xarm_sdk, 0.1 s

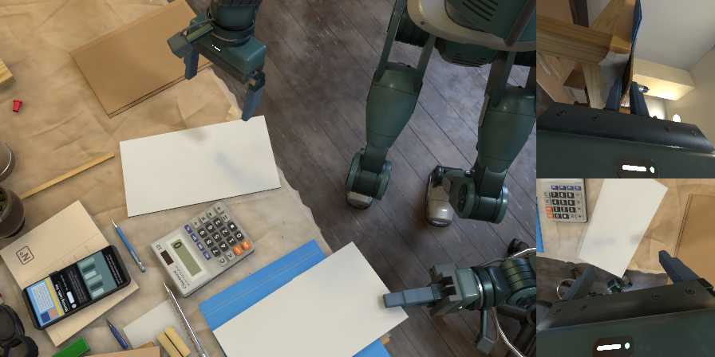R 343 -433 130, 22 -14 -96, -43 -90 3, 109. L 578 -100 6, 38 -92 1, 0 1 100, 15. Camera 820 -229 911, -40 -11 -91, -24 97 -1
right.set_servo_cartesian([342.6, -433.3, 130.5, 178.3, -15.1, -25.0])
right.set_gripper_position(846)
left.set_servo_cartesian([577.9, -100.2, 5.7, 89.3, 0.5, 22.6])
left.set_gripper_position(119)

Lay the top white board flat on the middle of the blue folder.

right.set_servo_cartesian([342.9, -433.3, 130.6, 178.3, -15.1, -25.0])
left.set_servo_cartesian([575.2, -93.5, 5.7, 89.3, 0.5, 22.6])
left.set_gripper_position(173)
